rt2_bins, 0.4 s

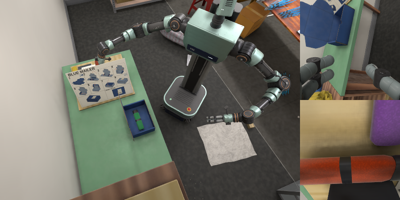R 488 -712 809, 27 -24 -93, 62 78 -2, 126, tips 0 -89 136, 12 91 135, -12 88 137. L 471 260 931, 43 -81 -41, -48 18 -86, 46, tips 0 32 145, 12 -31 146, -12 -31 147. Base. Camera 1015 104 2038, -37 -21 -90, -53 85 2

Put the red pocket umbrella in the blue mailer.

0 97 153 203 112 165 102 0 128 128 128 128 129 128 128 127 128 128 128 128 128 128 128 162 128 128 128 128 128 128 128 128 128 128 128 128
